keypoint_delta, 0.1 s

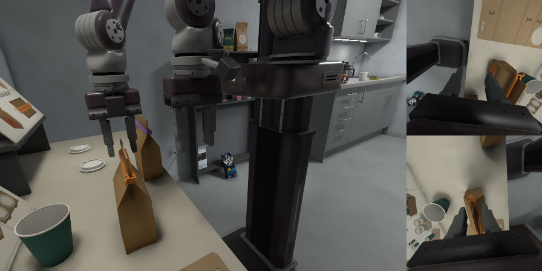R -181 159 389, 0 100 0, 89 0 46, 34. L -20 135 350, -1 100 -1, -89 -1 -47, 50. Base. Camera 1127, -1 33 94, 100 3 0

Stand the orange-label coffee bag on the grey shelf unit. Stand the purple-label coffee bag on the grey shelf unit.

R499470509495501498506501504 L482479501 B500500500
